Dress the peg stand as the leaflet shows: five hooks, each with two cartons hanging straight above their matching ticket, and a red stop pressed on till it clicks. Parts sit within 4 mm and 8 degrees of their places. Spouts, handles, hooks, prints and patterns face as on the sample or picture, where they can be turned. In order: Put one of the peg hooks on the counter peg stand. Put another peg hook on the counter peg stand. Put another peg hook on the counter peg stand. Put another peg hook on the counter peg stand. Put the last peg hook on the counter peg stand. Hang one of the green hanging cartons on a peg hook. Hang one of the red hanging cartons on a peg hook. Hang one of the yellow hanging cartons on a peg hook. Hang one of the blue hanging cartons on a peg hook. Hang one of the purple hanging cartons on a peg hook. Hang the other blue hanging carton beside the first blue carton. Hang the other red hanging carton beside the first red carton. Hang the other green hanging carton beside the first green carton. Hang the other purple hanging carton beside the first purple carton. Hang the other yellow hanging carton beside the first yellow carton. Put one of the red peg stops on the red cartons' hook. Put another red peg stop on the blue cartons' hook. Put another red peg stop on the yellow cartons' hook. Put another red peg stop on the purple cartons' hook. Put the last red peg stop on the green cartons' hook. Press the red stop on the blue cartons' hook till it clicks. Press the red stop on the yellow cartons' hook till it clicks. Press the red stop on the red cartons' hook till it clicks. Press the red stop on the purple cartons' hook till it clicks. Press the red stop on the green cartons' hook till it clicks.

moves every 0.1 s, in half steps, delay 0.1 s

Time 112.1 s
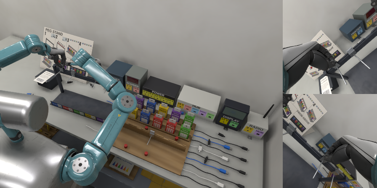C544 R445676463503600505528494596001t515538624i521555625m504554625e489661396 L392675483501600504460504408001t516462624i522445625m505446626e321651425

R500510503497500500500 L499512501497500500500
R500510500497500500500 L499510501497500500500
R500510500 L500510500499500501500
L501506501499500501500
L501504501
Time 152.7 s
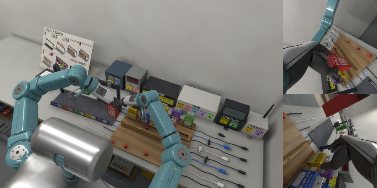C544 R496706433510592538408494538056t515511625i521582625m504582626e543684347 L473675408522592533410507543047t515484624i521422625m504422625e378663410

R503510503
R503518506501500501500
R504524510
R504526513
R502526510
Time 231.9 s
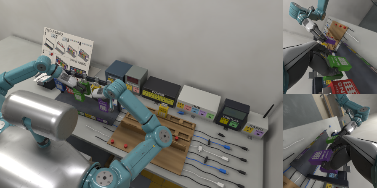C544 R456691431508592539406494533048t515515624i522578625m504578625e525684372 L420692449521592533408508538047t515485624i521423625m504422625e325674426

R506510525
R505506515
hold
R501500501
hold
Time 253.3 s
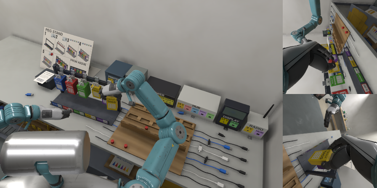C544 R469677422497592539401494508048t516515625i521577625m504578625e538677372 L414690409521562576402515516009t515466624i521441625m504441625e319678344

R434526525501514499500 L471498564535506492500
R442522522501512501500 L475498554530504495500
R454516516501510501500 L479498541523502497500
R462514513500508500500 L486498534520504497500t500491497i500506498m500504498
R465514513501508499500 L486500534518504495500
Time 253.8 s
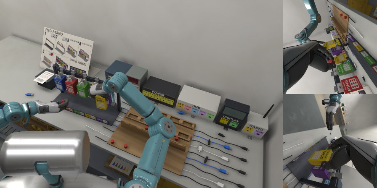C544 R454682427503592540402494519048t516515625i521577625m504578625e528677376 L408688424527539588404515523009t515466624i521441625m504441625e318682343

R463514515501508499500 L484498534518502495500
R463512515500508500500 L484498534520502497500
R463512515501508501500 L486498534520502497500
R465514516503508500500 L486500534518504498500
R469514515501506499500 L486500534518504498500
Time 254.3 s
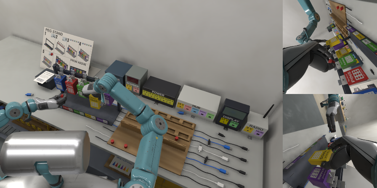C544 R445686431506591540404495526048t516515625i521577625m504578625e519677379 L404687433531523592405514528009t514466624i521442625m503441625e320690344

R472510515500506500500 L486500534520502497500
R475512515500506500500 L486500534518502495500
R478512515500506500500 L486500534518502495500e524540512
R485510516 L488500533517502497500
R492508517501502501500 L492502531514502497500
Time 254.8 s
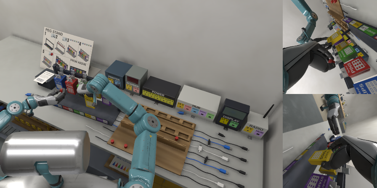C544 R438689436509591540405496532048t516515625i521577625m504578625e513677380 L401687442534507594406513533009t514466624i521442625m503441625e326701347

R495508517 L495502531513502498500
R499508518501502499500 L495502534511500500500
R503508520 L501504537508500500500
R507508521 L508508538
R506506517 L508506530501500499500
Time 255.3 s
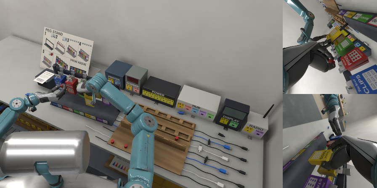C544 R438691440510591540406496533048t516515625i521577625m504578625e511677380 L400687451535497593407510535009t514466624i521442625m503441625e335707353

R503504511 L506504517
hold
L501500501
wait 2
Lt502491498
hold
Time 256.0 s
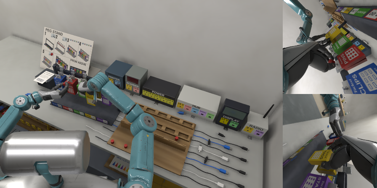C544 R438692443510591540406495533048t516515625i521577625m504578625e510677380 L401688455535497593407511535009t514466624i521442625m503441625e337708355

hold
R503500500
hold
Rt500509499i500495500
hold
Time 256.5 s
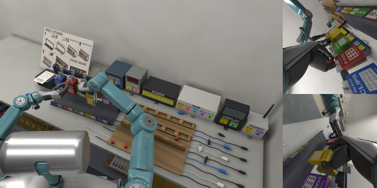C544 R439692443510591540406495533048t516515625i521577625m504578625e511677380 L401688455535497593407511535009t515466624i521441625m503441624e337708355

hold
hold
R500498503
R502498507
R502498510
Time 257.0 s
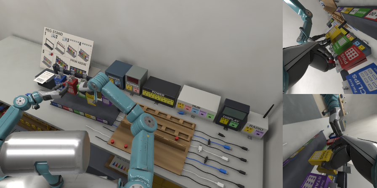C544 R439692443510591540406496533048t515515625i521577626m504578625e510677380 L401688455535497594407511535009t515466624i521441625m503441624e337708355

R502498510
R503498511
R506500514
R507500515
R507498518
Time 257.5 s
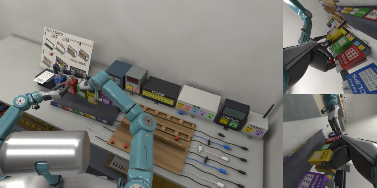C544 R440692446510591540406495533048t515515625i521577626m504578625e509676380 L401688455535497594407511535009t515466624i521441625m503441624e337708355

R507498521
R505500515
R503502508
hold
R501502501
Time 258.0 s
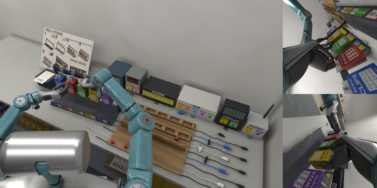C544 R441692450510591540406496533048t515515625i521577626m504578625e508676380 L401688455535497594407511535009t515466624i521441625m503441624e337708355

hold
hold
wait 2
L500500503
L500500503503500500500
L500500506
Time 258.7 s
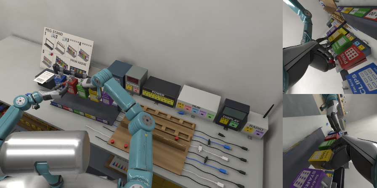C544 R441692450510591540406495533048t515515625i521577626m504578625e508676380 L401688455535496593407511535009t515466624i521441625m503441624e337708355

L502502507
L503500508
L504500510
L503498511
L503498511
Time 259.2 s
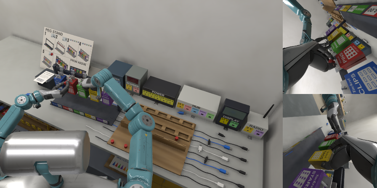C544 R441692450510591540406495533048t515515625i521577626m504578625e508676380 L402688457535495593407510536009t515466624i521441625m503441624e339708357

L504500510
L504500507
L503500506
hold
hold
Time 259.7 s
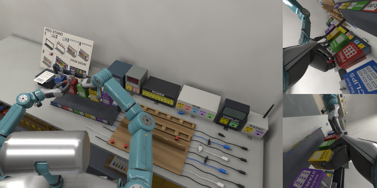C544 R441692450510591540406495533048t515515625i521577626m504578625e508676380 L402688459535495593407510536009t515466624i521442625m503441624e341708358

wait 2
Rt500506499i500496499m500498499 Lt501493498i499504499m501502500
Rt500502500i500499500m500499500 Lt500498500i500501500m500501500
Rt500499500i500501500m500501500 Lt500501500i500499500m500499500
Rt500499500i500502500m500502500 Lt500501500i500499500
Rt500498500i500502500m500502500 L500500503t500502500i500498500m500498500
